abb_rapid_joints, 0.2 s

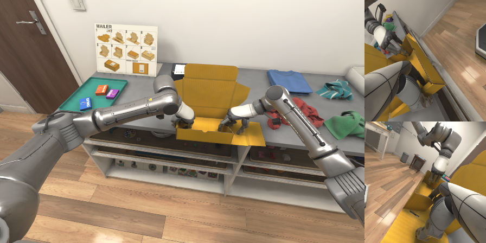R joints 42 33 -28 86 90 -80 -52, 646 -126 28, -5 19 -98, 0 98 19, 48, tips 11 7 134, 16 95 136, 7 47 80, -11 43 71. L joints 52 39 -55 105 61 -75 -23, 632 97 31, 19 29 -94, -9 96 28, 14, tips 15 -29 134, 17 -72 136, 7 -47 80, -11 -44 71. Torso joints 670. Base. Head 9 46. Camera 132 12 591, 69 10 -72, 15 -99 0
T_ROB_R: MoveAbsJ [42.3,33.3,-28.0,86.3,89.7,-80.2,-51.7], vmax, fine, tool0;
T_ROB_R: g_MoveTo 47.6;
T_ROB_R: Set_thumb [11.5,7.2,133.8];
T_ROB_R: Set_index [16.4,94.7,135.7];
T_ROB_R: Set_middle [6.7,47.1,80.3];
T_ROB_R: Set_ring [-11.1,43.4,71.2];
T_ROB_L: MoveAbsJ [52.0,38.8,-55.2,105.3,61.5,-74.5,-22.7], vmax, fine, tool0;
T_ROB_L: g_MoveTo 14.0;
T_ROB_L: Set_thumb [15.1,-29.4,133.8];
T_ROB_L: Set_index [16.7,-71.8,135.6];
T_ROB_L: Set_middle [7.1,-47.3,79.8];
T_ROB_L: Set_ring [-10.8,-43.6,70.8];
Set_torso [670.5];
Set_base [0.0,0.0,0.0];
Set_head [8.5,45.8];

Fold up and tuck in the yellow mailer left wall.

T_ROB_R: MoveAbsJ [42.8,32.7,-28.6,83.9,89.8,-81.0,-51.6], vmax, fine, tool0;
T_ROB_R: g_MoveTo 47.7;
T_ROB_R: Set_thumb [11.9,6.9,133.8];
T_ROB_R: Set_index [16.4,94.9,135.7];
T_ROB_R: Set_middle [6.6,46.5,80.2];
T_ROB_R: Set_ring [-10.1,43.1,71.2];
T_ROB_L: MoveAbsJ [51.8,39.1,-55.0,105.1,61.8,-74.3,-23.3], vmax, fine, tool0;
T_ROB_L: g_MoveTo 4.0;
T_ROB_L: Set_thumb [15.6,-35.8,132.7];
T_ROB_L: Set_index [17.5,-64.0,133.9];
T_ROB_L: Set_middle [7.1,-47.3,77.4];
T_ROB_L: Set_ring [-10.8,-43.5,68.7];
Set_base [0.0,-0.1,0.0];
